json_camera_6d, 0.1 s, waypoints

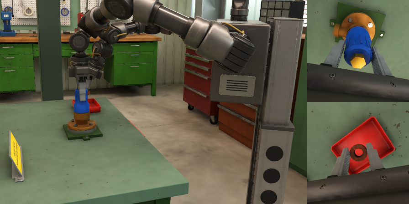R -319 -59 1671, -42 87 26, 3 -27 96, 35. L -278 -24 1364, -3 96 27, 36 26 -90, 54. Base. Camera 499, 3 -96 -27
{"right": {"position": [-0.319, -0.059, 1.671], "rotation": [-0.908, -0.410, -0.089, 0.028, -0.270, 0.962], "gripper": 0.035}, "left": {"position": [-0.278, -0.024, 1.364], "rotation": [0.932, -0.069, 0.355, 0.361, 0.262, -0.895], "gripper": 0.054}, "base": [0.000, 0.000, 0.000]}

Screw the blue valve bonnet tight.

{"right": {"position": [-0.319, -0.060, 1.670], "rotation": [-0.909, -0.405, -0.095, 0.018, -0.266, 0.964], "gripper": 0.000}, "left": {"position": [-0.277, -0.024, 1.364], "rotation": [0.931, -0.070, 0.357, 0.363, 0.261, -0.895], "gripper": 0.060}, "base": [0.000, 0.000, 0.000]}
